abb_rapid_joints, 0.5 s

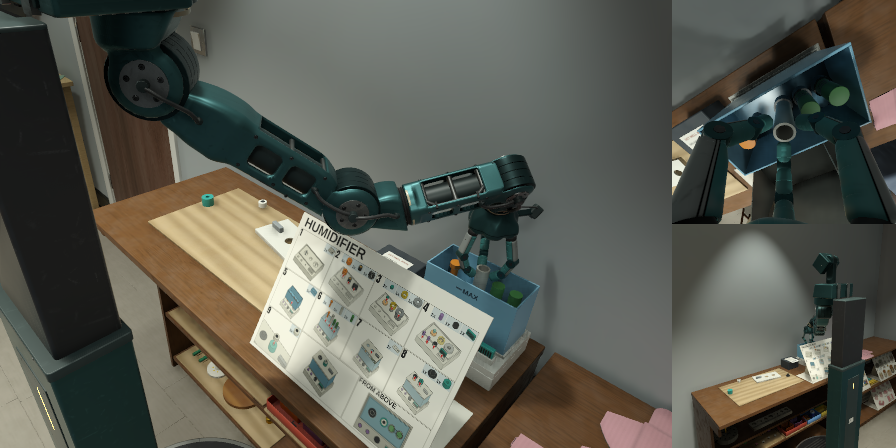R joints 43 49 58 37 -92 113, 542 -336 188, 1 -2 -100, -87 -50 1, 31, tips 0 -24 152, 21 12 152, -20 12 152. Torso joints 718. Base. Camera -241 -630 752, 64 56 -52, 68 -73 5
MoveAbsJ [42.5,49.1,58.1,37.1,-91.5,113.5], vmax, fine, tool0;
g_MoveTo 31.2;
Set_thumb [0.0,-24.0,151.8];
Set_index [20.9,12.1,152.2];
Set_middle [-20.4,11.8,151.8];
Set_torso [717.8];
Set_base [0.0,0.0,0.0];

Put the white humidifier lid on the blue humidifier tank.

MoveAbsJ [42.5,49.7,60.0,37.2,-93.5,114.9], vmax, fine, tool0;
g_MoveTo 36.4;
Set_thumb [0.0,-26.8,151.8];
Set_index [23.2,13.5,152.2];
Set_middle [-22.4,12.6,151.8];
